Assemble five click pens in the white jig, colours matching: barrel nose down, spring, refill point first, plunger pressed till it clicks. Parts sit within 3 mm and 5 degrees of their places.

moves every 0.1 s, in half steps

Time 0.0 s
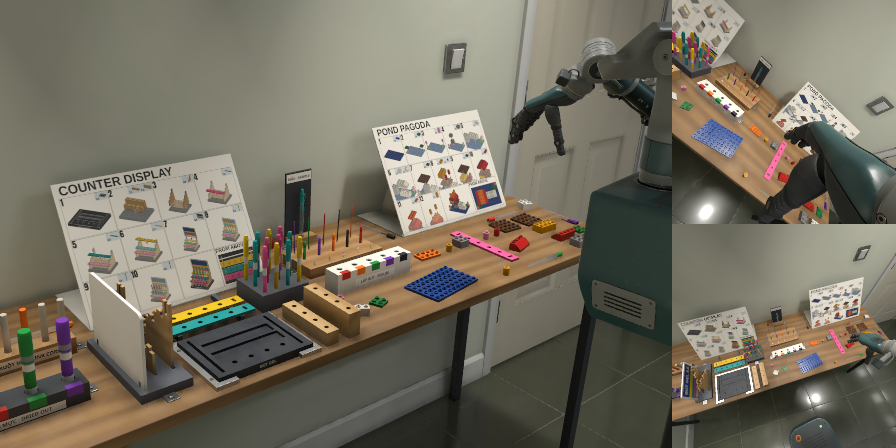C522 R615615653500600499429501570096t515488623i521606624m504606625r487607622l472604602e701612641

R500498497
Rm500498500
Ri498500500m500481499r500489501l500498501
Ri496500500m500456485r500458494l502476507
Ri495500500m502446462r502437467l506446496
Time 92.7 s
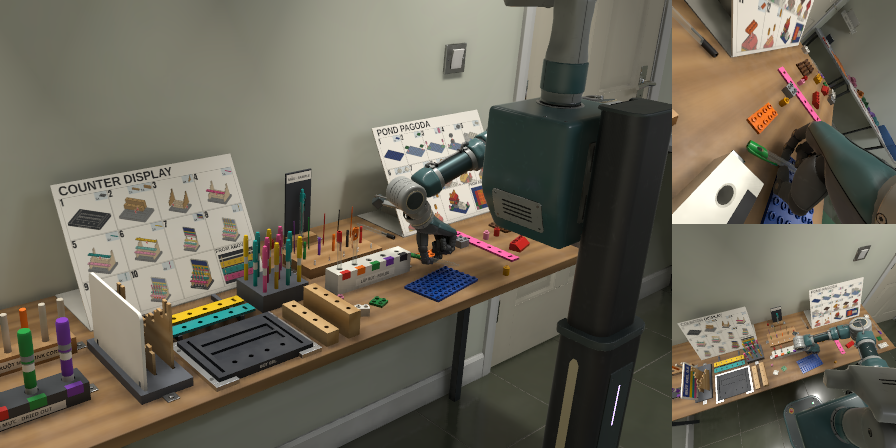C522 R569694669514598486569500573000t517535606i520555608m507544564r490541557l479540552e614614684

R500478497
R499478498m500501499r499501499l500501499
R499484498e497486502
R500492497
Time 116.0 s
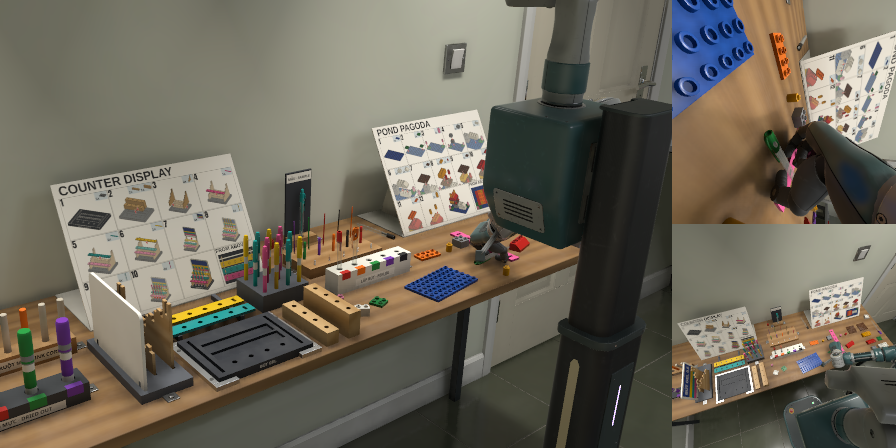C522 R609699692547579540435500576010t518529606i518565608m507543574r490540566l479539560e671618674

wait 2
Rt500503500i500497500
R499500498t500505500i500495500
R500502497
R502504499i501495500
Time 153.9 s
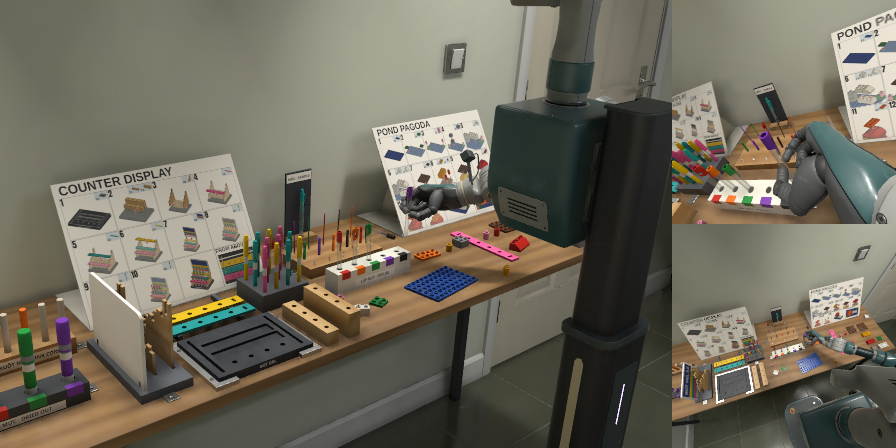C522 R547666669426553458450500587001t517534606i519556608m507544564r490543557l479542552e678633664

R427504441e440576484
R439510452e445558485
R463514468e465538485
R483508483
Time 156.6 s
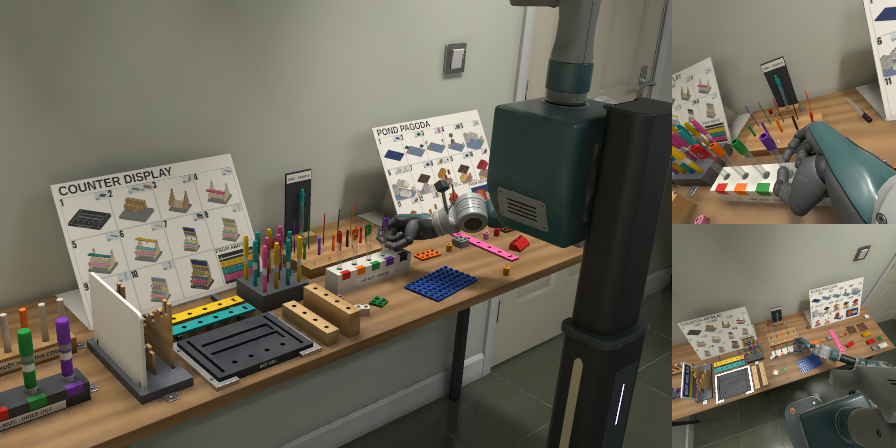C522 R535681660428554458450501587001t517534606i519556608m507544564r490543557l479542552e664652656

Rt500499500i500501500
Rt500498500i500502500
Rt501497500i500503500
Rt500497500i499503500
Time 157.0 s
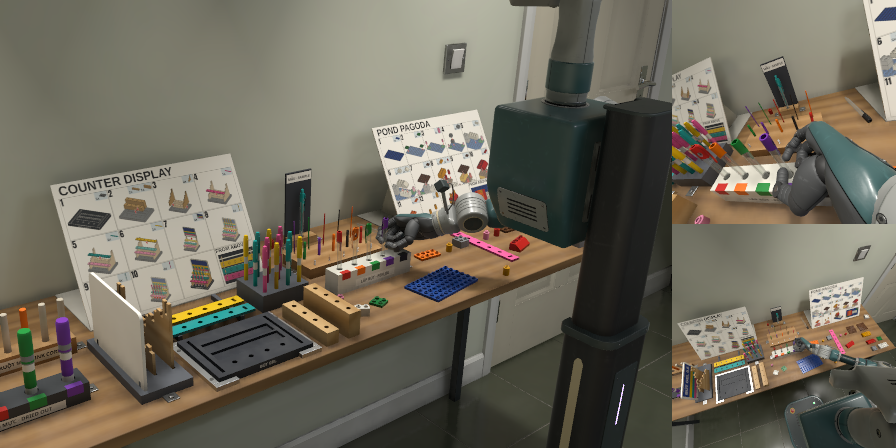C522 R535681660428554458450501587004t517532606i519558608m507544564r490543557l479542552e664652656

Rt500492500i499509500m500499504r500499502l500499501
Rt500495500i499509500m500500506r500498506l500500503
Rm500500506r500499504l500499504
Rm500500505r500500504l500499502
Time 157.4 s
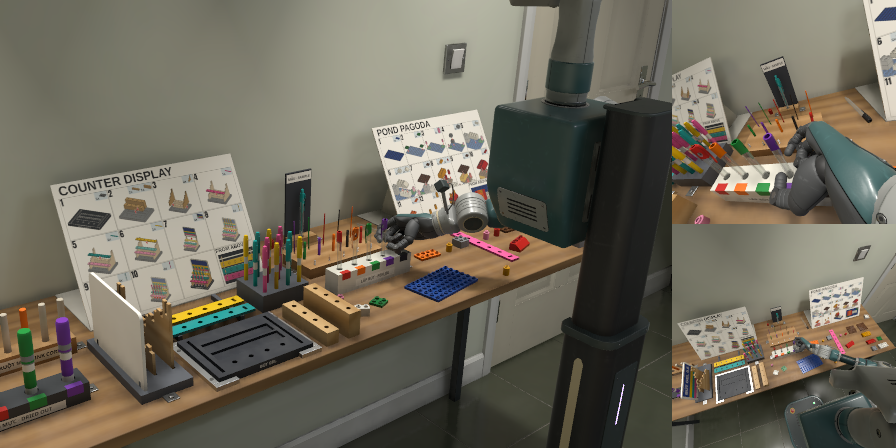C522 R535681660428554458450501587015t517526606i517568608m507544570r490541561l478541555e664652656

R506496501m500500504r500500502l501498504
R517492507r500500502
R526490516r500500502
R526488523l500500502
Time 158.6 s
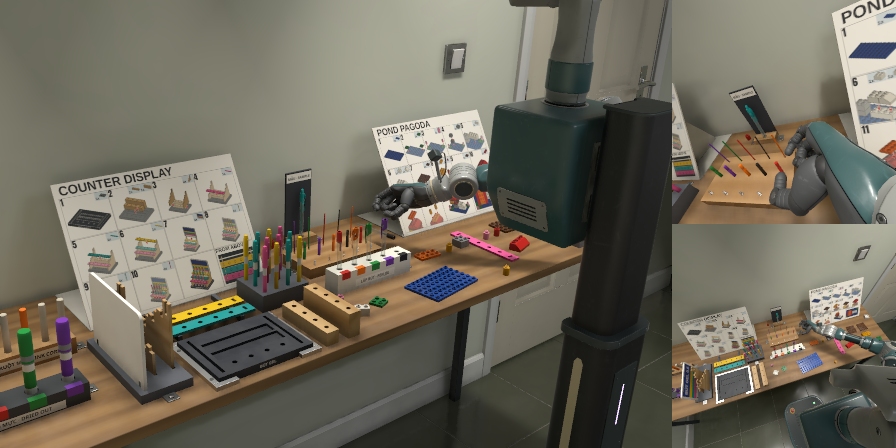C522 R534673694429556458452505588015t517526606i517568608m507544574r490540566l479539560e660628677

R506474508481524455500t500501500i500499500m500500501r500501500l501500500
R508480497480528448500t500504499i500496499m500500499r500500499l500500499
R506484498484528445500t500500501i500499500m500500501r500500501l500500501e442472526
R506488501488528442500t500501499i500498499m499500500r500500501l500501500e429470528
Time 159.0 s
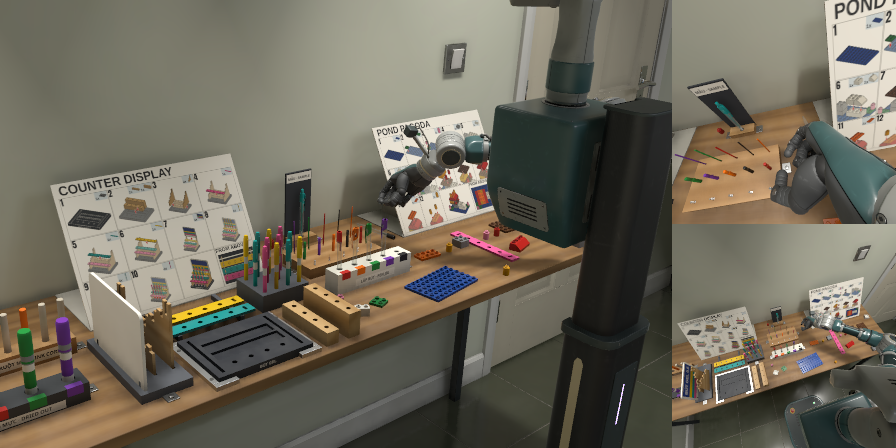C522 R536669696445574461476531592010t517529606i518565607m507544574r490540565l479539559e652623681

R506488501496530442500t500499500i500501500m500500501l500500501e417472524
R506490498501532443500
R506490498508536445500
R506492498513538449500
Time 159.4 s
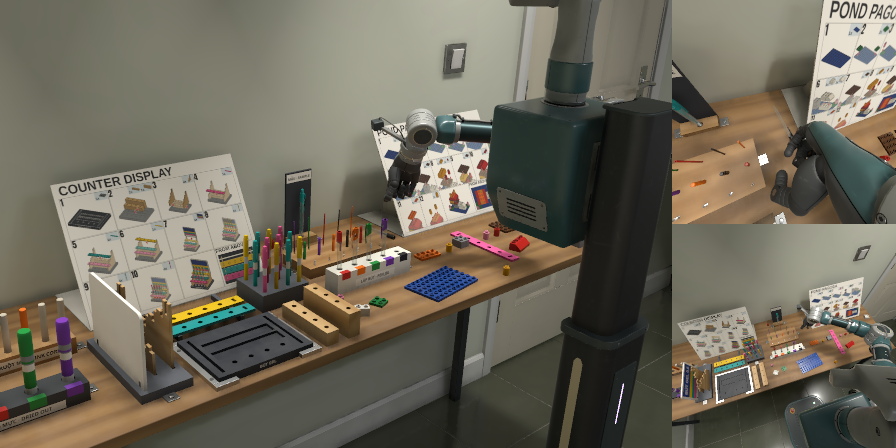C522 R539668697472592472513533594011t517529606i518565607m507544574r490540566l478539560e633618685

R507492500518540453500
R509492499522544458500e407482492
R509494499525548463500e411468492
R507498500529550468500e419460489
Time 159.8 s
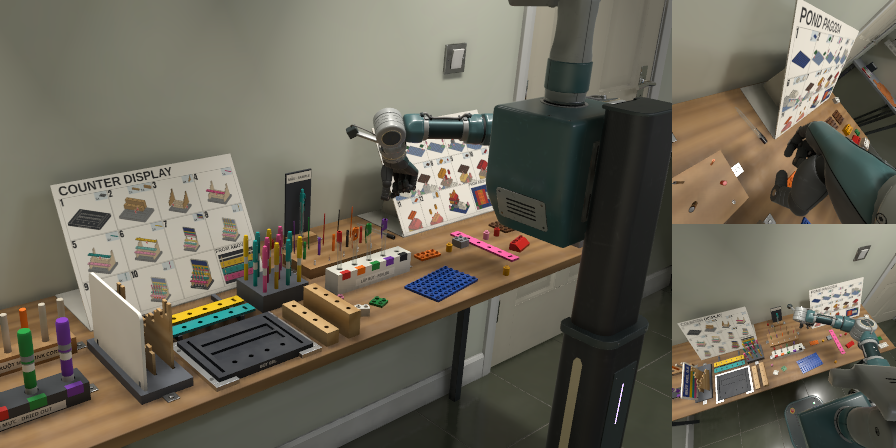C522 R542667699496600492550509586011t517529606i518565607m507544574r490540566l478539560e614613684

R498504514525542477500e422456487
R478514538516526488500e428466482
R458520559508512494500e426480474
R443524572e417494463
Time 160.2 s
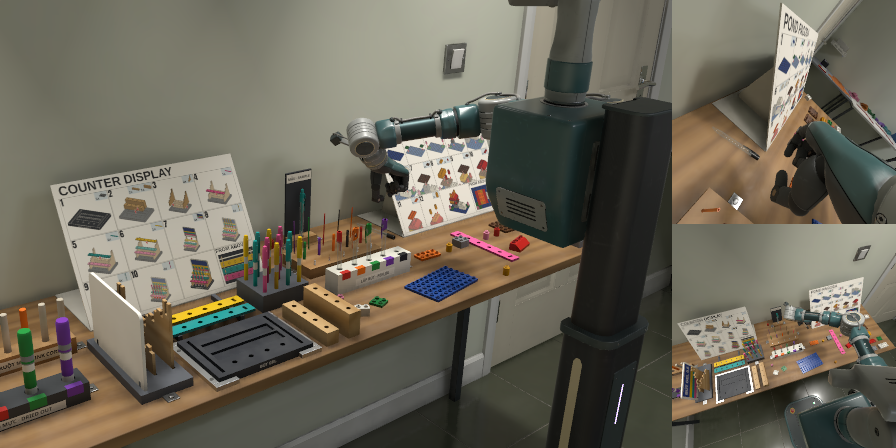C522 R538669708508600505568491573011t517529606i518565607m507544574r490540566l478539560e598606681

R443520575
R456516570
R479514557
R496510542
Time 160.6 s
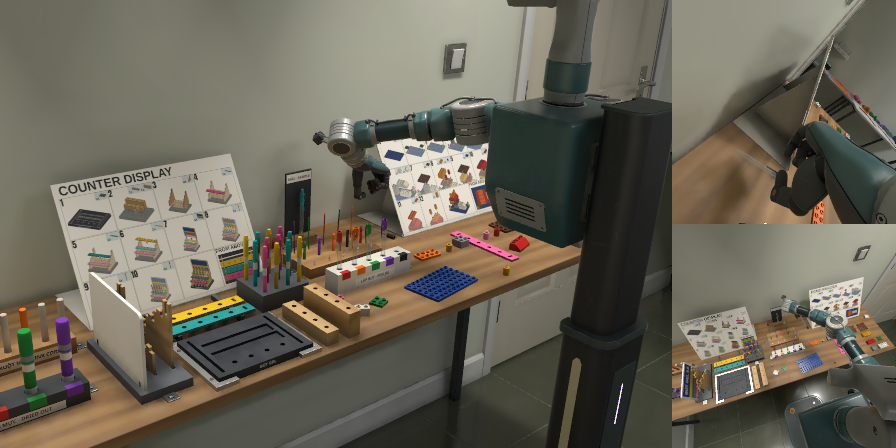C522 R529673723508600505568491573011t517529606i518565607m507544574r490540566l478539560e583607672

R502506528
R502504510
hold
hold
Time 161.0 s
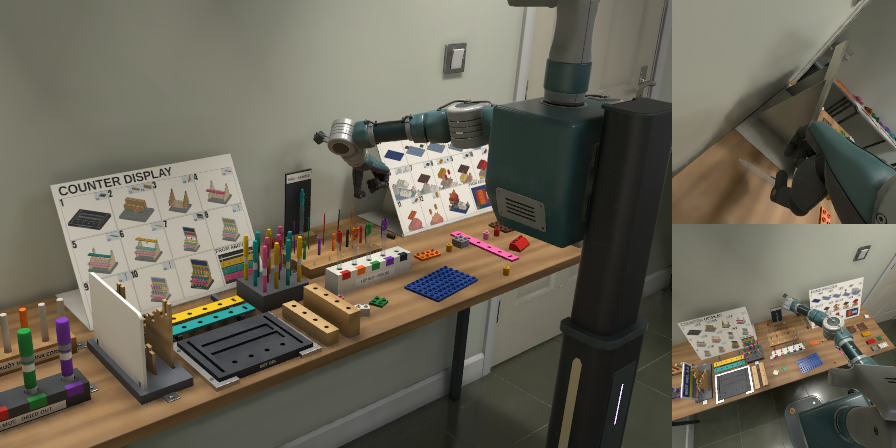C522 R529674728507600505568491573011t517529606i518565607m507544574r490540566l478539560e581608670

hold
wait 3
R504498495
hold
hold
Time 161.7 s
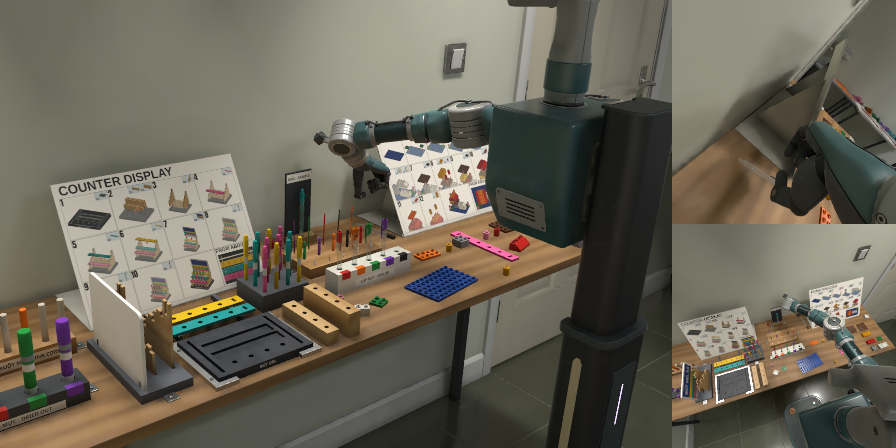C522 R529674727507600505568491573011t517529606i518565607m507544574r490540566l478539560e582608670

R499498496
hold
R499508496e491516491
R502522496e493532493
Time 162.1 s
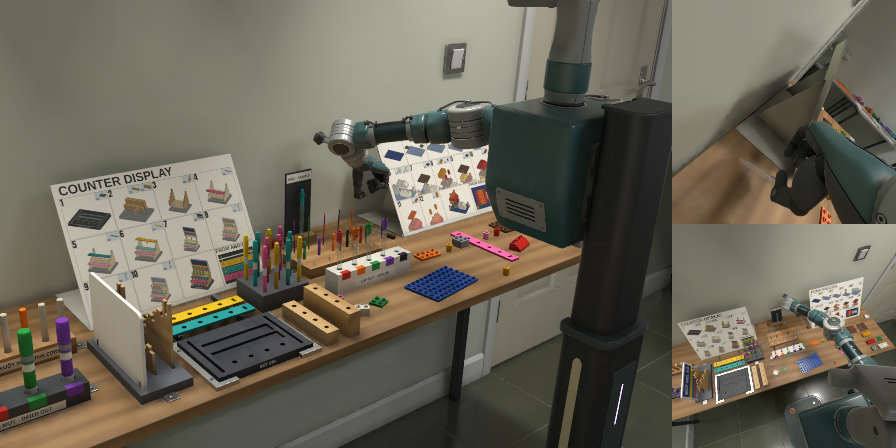C522 R529675727507600505568491573011t517529606i518565607m507544574r490540566l478539560e582609670

R502538496e491540491
R503542498e490542492
R502536496e491538494
R502528496e492532496
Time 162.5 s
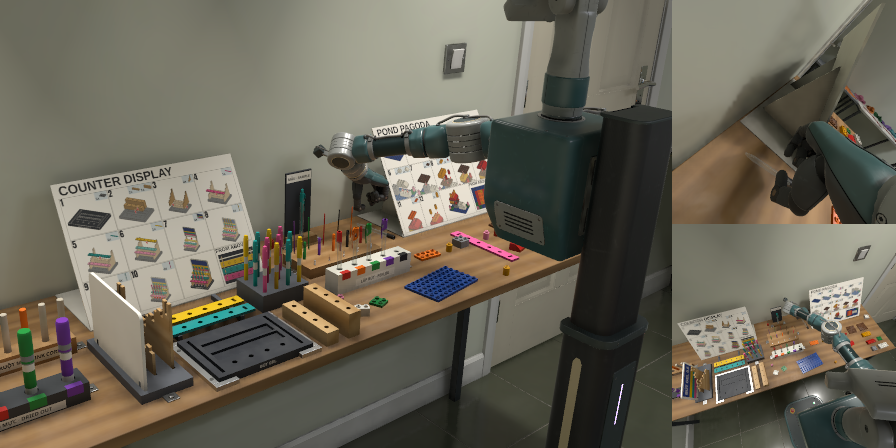C522 R529683727507600505568491573011t517529606i518565607m507544574r490540566l478539560e581618669

R500524497e492528496
R500526497e492530496
R502530496e493534497
R502530496e493536497
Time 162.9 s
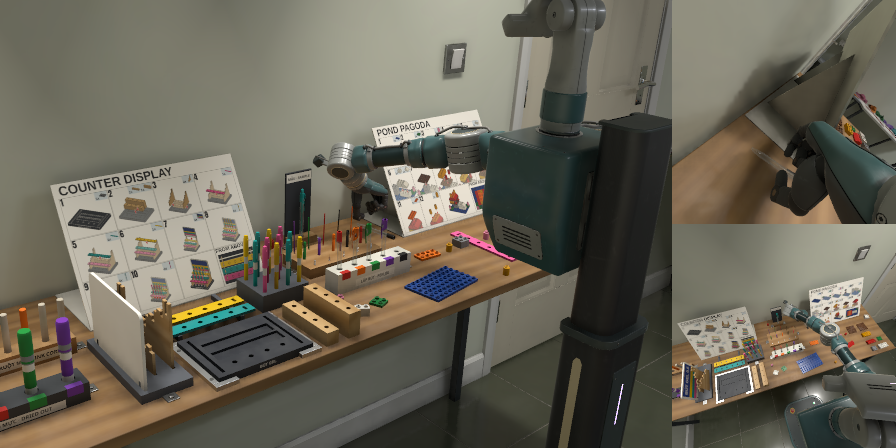C522 R529690727507600505568491573011t517529606i518565607m507544574r490540566l478539560e581624669

R502526496e494534499
R502516496e497526502
Re497512502
R500496497
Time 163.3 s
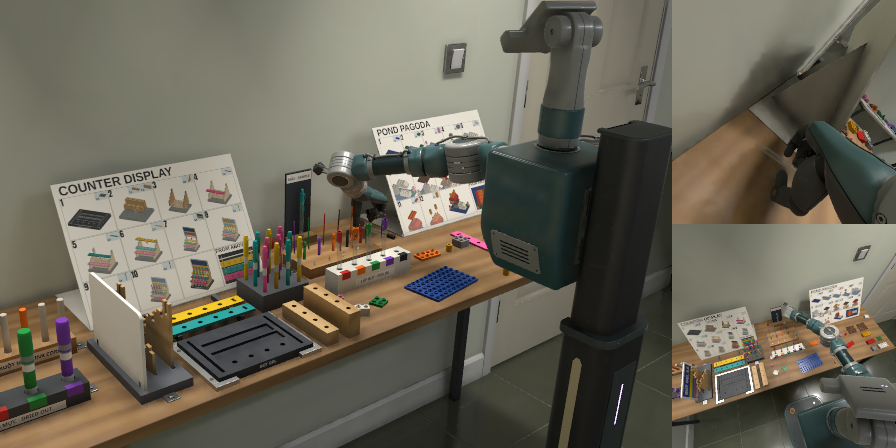C522 R529694727507600505568491573011t517529606i518565607m507544574r490540566l478539560e582629670

hold
hold
hold
R503500498
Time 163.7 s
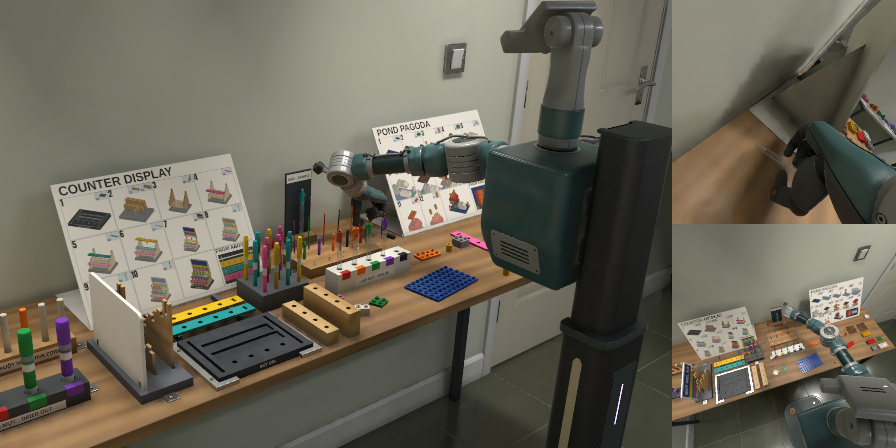C522 R529694728507600505568491573011t517529606i518565607m507544574r490540566l478539560e582628670

R507502500500502500500
R510502503
R509502506
R509500506
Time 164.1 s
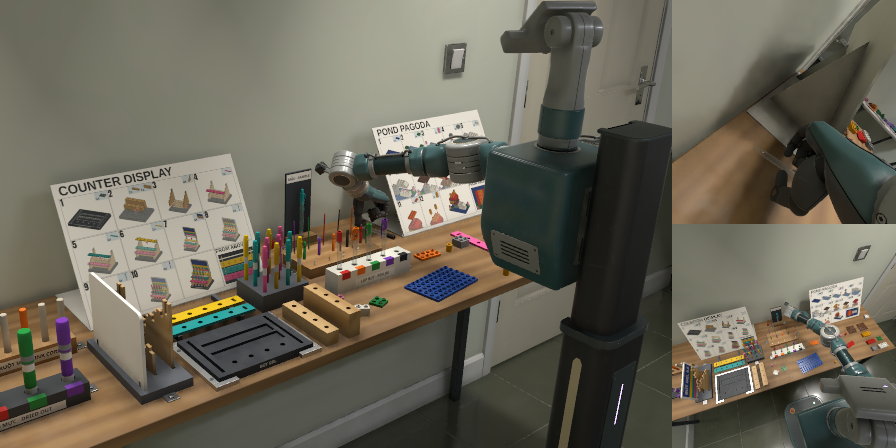C522 R531695729507600505568491572011t517529606i518565607m507544574r490540566l478539560e582629670

R508500504
R508502504
R507506503500502500500
R506508501
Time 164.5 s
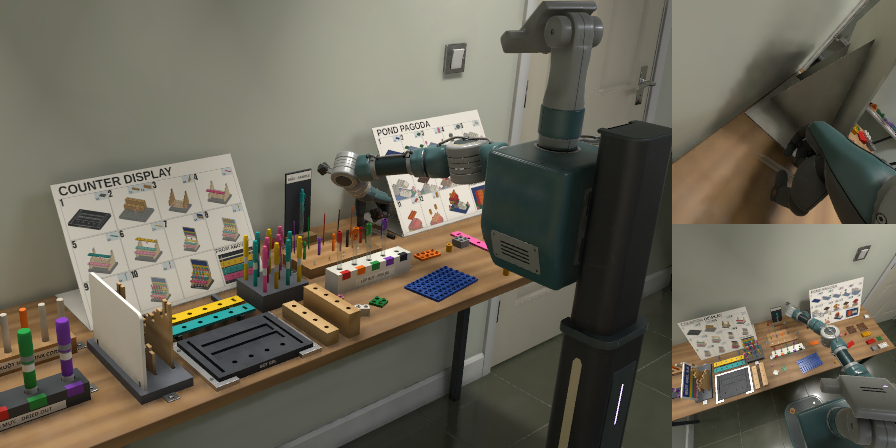C522 R532696731507600505569492572011t517529606i518565607m507544574r490540566l478539560e583629670

R503508498
R502508496
R502508496
R502510496
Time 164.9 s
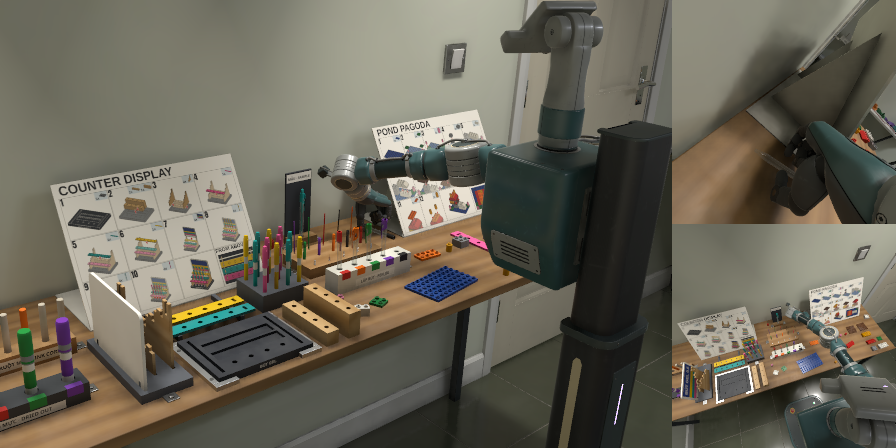C522 R532698731507600505569492572011t517529606i518565607m507544574r490540566l478539560e582631669

R502510496
R502508496
R502508496
R502508496
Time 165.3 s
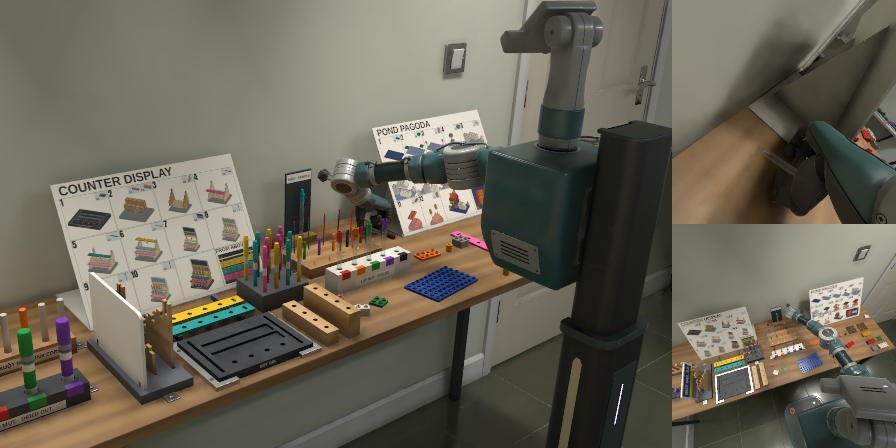C522 R532700731507600505569492572011t517529606i518565607m507544574r490540566l478539560e581632668

R502508496
R502498496
R503496498
Rt501500502
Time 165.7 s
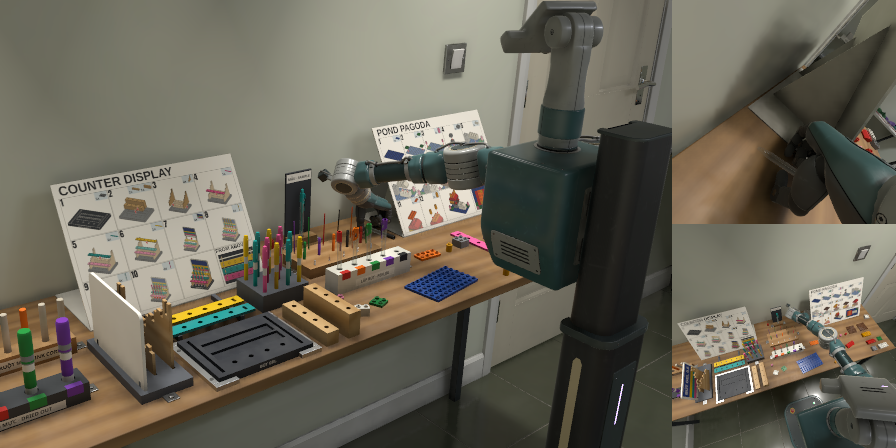C522 R532700731507600505569492572011t517529606i518565607m507544574r490540566l478539560e581632668

hold
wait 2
Rt500505500i500496501
hold
Ri501495500
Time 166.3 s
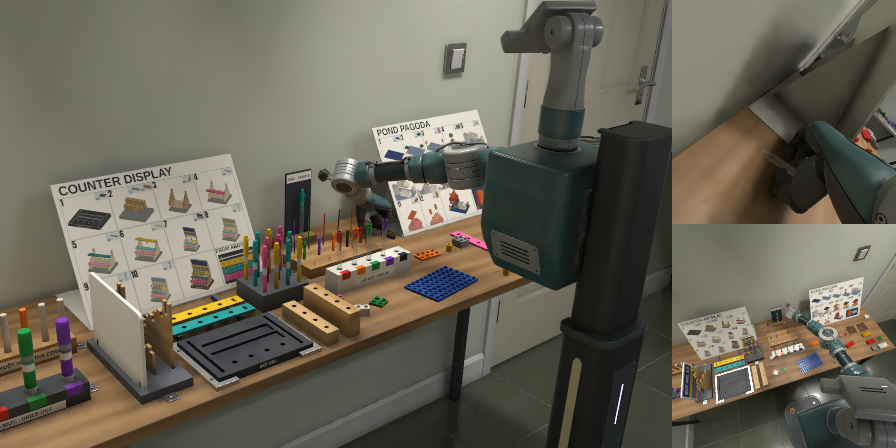C522 R532700731507600505569492572006t518533607i518563608m507544574r490540566l478539560e581632668

Ri501494500
Ri501495500
Rt500501500i500495500
R502500496t500499499i500498499l501500499
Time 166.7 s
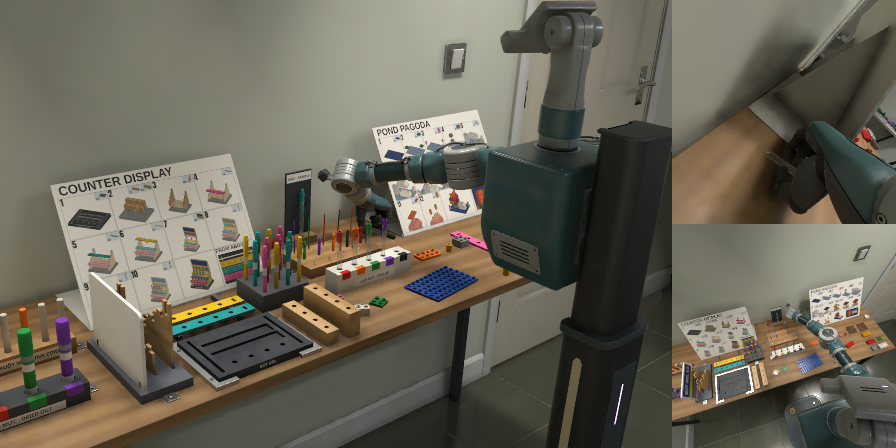C522 R532700731507600505569492572001t518534607i519557609m507544574r490540566l478539560e581632668

Rt500502498i500496497m500500498r500500498l501500498
R502502496t501506496i502494495m500500497r500500497l501500497
R502502496t501507496i502493496m500500497r500500497
R502502496t501508497i501493497m500500497r500500497l501500497
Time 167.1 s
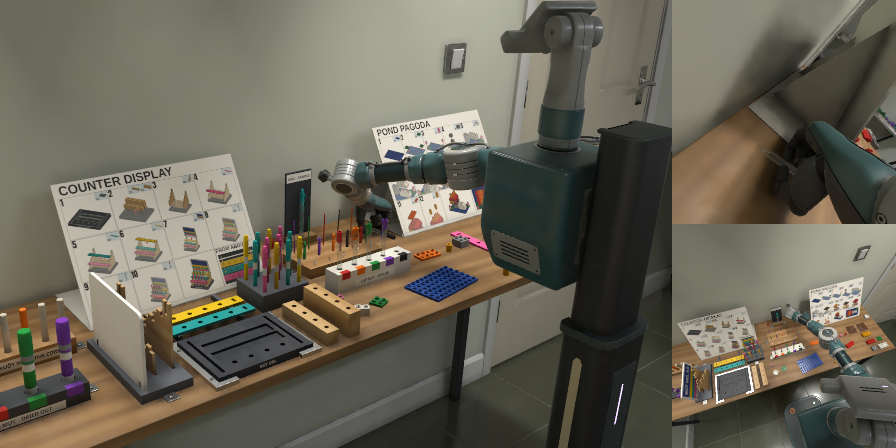C522 R533700731507600505569492572000t518535605i520556607m507544572r490540564l479539557e581632668

R500502497m500500497r500500497
Rm500500497r500500497l500500498
R502504496t501506498m500500497r500500497l500500498
hold
